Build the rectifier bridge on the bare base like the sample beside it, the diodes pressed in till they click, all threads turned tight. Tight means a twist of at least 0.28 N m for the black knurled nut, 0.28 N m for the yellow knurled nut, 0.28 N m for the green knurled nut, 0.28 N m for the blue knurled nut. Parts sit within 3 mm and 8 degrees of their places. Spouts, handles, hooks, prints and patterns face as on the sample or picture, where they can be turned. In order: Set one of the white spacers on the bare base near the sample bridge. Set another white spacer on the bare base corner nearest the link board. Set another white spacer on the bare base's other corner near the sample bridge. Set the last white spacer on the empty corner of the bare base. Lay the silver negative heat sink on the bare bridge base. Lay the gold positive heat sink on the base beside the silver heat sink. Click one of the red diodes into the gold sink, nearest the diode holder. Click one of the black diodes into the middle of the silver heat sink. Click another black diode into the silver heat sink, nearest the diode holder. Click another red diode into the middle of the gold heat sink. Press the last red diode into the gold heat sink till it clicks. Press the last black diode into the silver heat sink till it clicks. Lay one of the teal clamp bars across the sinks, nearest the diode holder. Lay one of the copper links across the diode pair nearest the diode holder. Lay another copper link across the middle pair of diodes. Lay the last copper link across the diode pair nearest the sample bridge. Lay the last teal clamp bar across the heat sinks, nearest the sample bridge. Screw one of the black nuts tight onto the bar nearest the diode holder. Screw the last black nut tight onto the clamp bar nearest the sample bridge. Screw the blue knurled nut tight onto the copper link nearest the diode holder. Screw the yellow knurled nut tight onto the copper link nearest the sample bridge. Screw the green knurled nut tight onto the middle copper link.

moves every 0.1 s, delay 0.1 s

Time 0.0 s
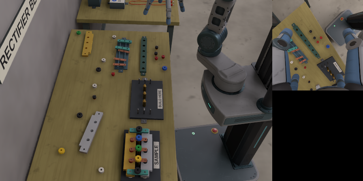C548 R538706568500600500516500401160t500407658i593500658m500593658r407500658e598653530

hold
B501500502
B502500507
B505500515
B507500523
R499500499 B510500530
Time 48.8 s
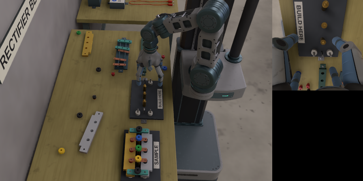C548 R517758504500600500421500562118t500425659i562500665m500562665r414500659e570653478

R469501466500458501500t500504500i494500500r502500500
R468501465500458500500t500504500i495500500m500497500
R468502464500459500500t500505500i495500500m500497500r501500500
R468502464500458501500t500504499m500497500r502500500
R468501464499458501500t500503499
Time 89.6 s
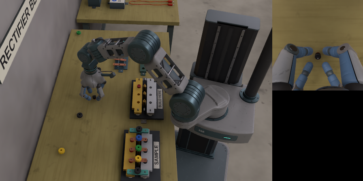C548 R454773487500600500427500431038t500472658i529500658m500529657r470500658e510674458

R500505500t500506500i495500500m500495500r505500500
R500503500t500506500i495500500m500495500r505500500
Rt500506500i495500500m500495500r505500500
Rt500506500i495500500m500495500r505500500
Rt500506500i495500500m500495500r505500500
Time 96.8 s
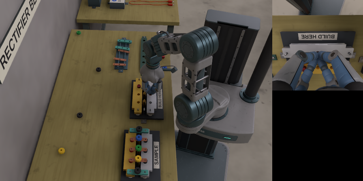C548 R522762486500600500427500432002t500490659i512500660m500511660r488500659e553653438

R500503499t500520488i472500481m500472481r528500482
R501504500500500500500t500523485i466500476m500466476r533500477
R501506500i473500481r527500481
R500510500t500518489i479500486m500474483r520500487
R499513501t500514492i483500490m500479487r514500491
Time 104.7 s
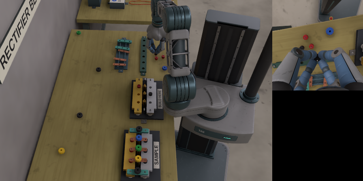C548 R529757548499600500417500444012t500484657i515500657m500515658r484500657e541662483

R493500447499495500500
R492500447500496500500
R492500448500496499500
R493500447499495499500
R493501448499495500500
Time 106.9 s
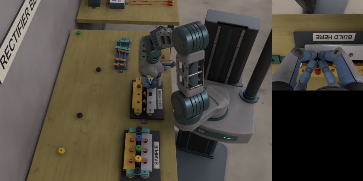C548 R522766499499600500427499432012t500484657i515500657m500515658r484500657e548655449

R500506499
R500504500
R500502500
hold
hold
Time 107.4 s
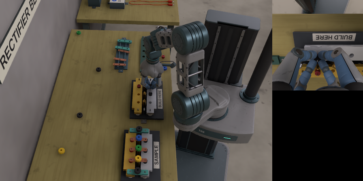C548 R522766498499600500427499432012t500484657i515500657m500515658r484500657e548655449

R500501500t500508496i489500494m500487493r511500494
R500500500t500499500i501500500m500500501r501500500
R500499500t500498500i502500500m500502500r498500500
R500498500t500496500i504500500m500504500r496500500
R500495501t500496500i504500500m500504499r496500500
R500492501501500499500r497500500
R500491500m500504499
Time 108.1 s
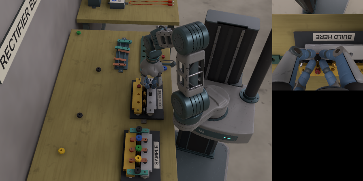C548 R522764499500600500427500432022t500479657i520500657m500520658r479500657e548655447

R500493499i501500500
R500496500i501500500r499500500
Ri501500500
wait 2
Rt500505500i495500500m500495500r505500500
hold
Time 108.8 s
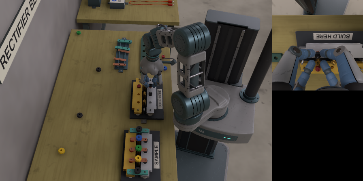C548 R522762499500600501427501432023t500479658i521500657m500522657r479500657e549655446

Rt500505500m500495500r505500500
Rt500505500i495500500m500495500r505500500
Rt500505500i495500500m500495500r505500500
Rt500505500i495500500m500495500r505500500
Rt500505500i495500500m500495500r505500500
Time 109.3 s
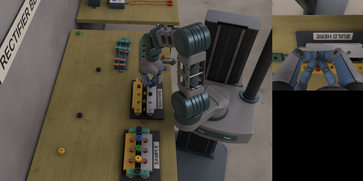C548 R522762499500600501427501432007t500488658i513500658m500514657r487500658e549655446

Rt500505500i495500500m500495500r505500500
Rt500506500i494500500m500495500r506500500
Rt500505499i493500499m500494499r507500499
Rt500506497i493500497m500494497r507500497
R500501500499500500500t500508496i491500495m500491496r509500495
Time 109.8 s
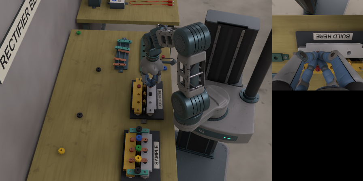C548 R522762499500600501427501432003t500490660i511500660m500511659r489500660e549655446

R500503500r509500495
R500504500t500511495i485500492m500485492r515500492
R500505499t500507497i491500496m500490495r509500496
R500507499i492500496m500490495
R500510499
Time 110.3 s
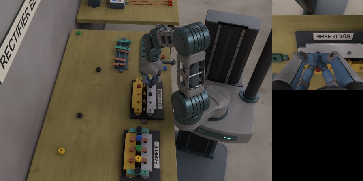C548 R522763499500600500427500432000t500494658i507500658m500509658r492500658e548655447

R500513499
R500515498r510500495
R500516498
R500515499
R499516499
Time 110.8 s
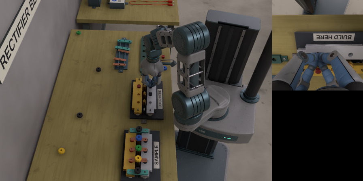C548 R522764499500600500427500432000t500493658i508500658m500509658r492500658e548655448

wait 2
R499510499
R499506499
R499502499
R500497499r509500495
R500493499m500491496
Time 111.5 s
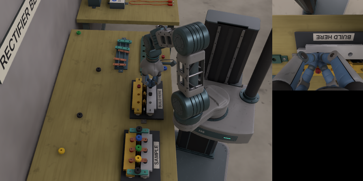C548 R522763499500600500427500432000t500493659i507500657m500507657r492500658e548655447

R500489499t500506497i494500497m500494497r508500496
R500485500t500505497i495500498m500496498r506500497
R500484500t500505497i495500498r506500497
R500490500m500495498r506500497
Rt500506497
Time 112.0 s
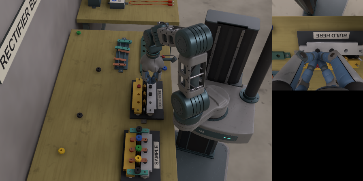C548 R522757498500600500427500432002t500490660i511500659m500511659r489500660e550654444

R500500500i494500497
Rm500494497
Rm500495497
Rt500506497r506500497
hold
Rt500505497i495500497
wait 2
R501501505500503500500t500501498i500500498m500499498r501500498
R502502513500509500500t500488500i512500500m500512500r489500499
R504503525500518500500t500480499i522500499m500522499r478500498
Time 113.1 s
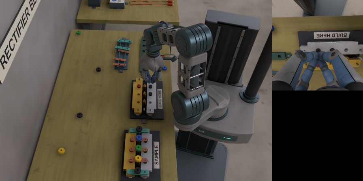C548 R523757501500600500423500436008t500487659i513500658m500513658r486500659e549654446

R506504537500526500500t500477498i523500499m500523499r478500498
R508506546500531500500t500485499m500515499r484500499
R508507551501533500500
R509507552501534500500t500499500i502500500r498500500
R509506552501534501500
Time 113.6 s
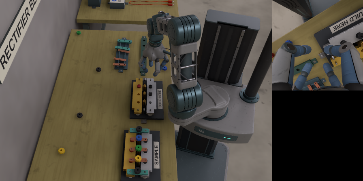C548 R526760525500600500401500488052t500464658i536500657m500535658r464500657e543658466

R509507553501534501500
R509508553501534500500
R509510550500533500500
R508512546501532500500
R506512536501526501500
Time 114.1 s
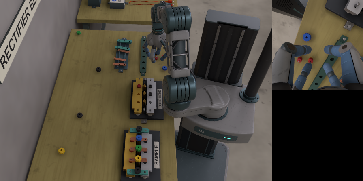C548 R531765553500600500413501549052t500465658i536500657m500535658r465500657e541665490

R504509524501518501500
R502505513501510500500
R501502505
hold
hold
